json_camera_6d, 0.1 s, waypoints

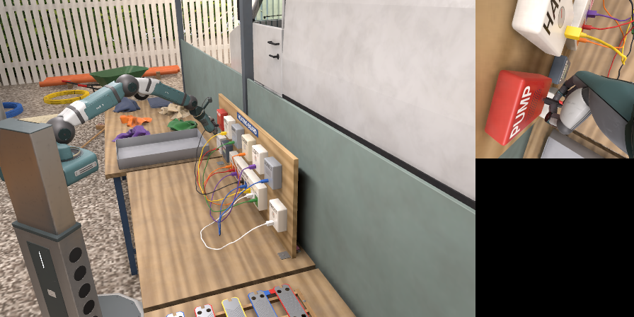R -122 -176 2127, 33 1 94, 31 94 -12, 2, tips 18 35 105, 18 58 108, 6 45 63. Base. Camera 964, -4 -91 -40
{"arm": {"position": [-0.122, -0.176, 2.127], "rotation": [0.891, -0.330, -0.312, 0.307, 0.944, -0.121], "gripper": 0.002, "thumb": [0.018, 0.035, 0.105], "index": [0.018, 0.058, 0.108], "middle": [0.006, 0.045, 0.063]}, "base": [0.000, 0.000, 0.000]}

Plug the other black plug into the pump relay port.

{"arm": {"position": [-0.119, -0.178, 2.129], "rotation": [0.890, -0.332, -0.311, 0.311, 0.943, -0.118], "gripper": 0.000, "thumb": [0.020, 0.043, 0.102], "index": [0.021, 0.046, 0.101], "middle": [0.006, 0.044, 0.063]}, "base": [0.000, 0.000, 0.000]}
